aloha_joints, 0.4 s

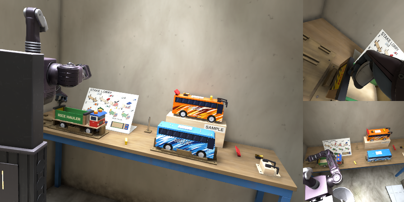R joints 90 -3 -111 78 58 -80 113, 540 95 938, 1 1 -100, 93 -38 0, 0, tips 17 36 68, 16 33 102, 5 36 62, -9 34 55, -19 32 50. Torso joints 708. Base. Camera -962 -613 1358, 98 4 -20, 7 -99 11
[1.566, -0.055, -1.943, 1.363, 1.004, -1.403, 1.969, 0.00, 0.017, 0.036, 0.068, 0.016, 0.033, 0.102, 0.005, 0.036, 0.062, -0.009, 0.034, 0.055, -0.019, 0.032, 0.050, 0.708, 0.000, 0.000, 0.000]

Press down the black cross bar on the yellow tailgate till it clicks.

[1.502, -0.037, -1.925, 1.343, 0.947, -1.407, 1.946, 0.00, 0.017, 0.037, 0.067, 0.014, 0.045, 0.106, 0.005, 0.036, 0.063, -0.009, 0.034, 0.055, -0.019, 0.032, 0.051, 0.711, 0.000, 0.000, 0.000]
